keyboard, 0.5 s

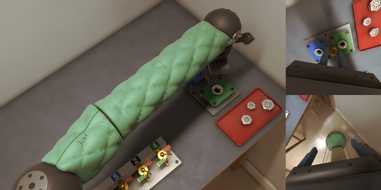R 356 474 13, 0 100 0, 100 0 5, 110. L 125 738 444, 0 100 0, 8 0 -100, 26. Camera 810, -9 88 47, 100 10 0

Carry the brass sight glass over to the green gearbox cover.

L> d17 f11 s22 q4 x26
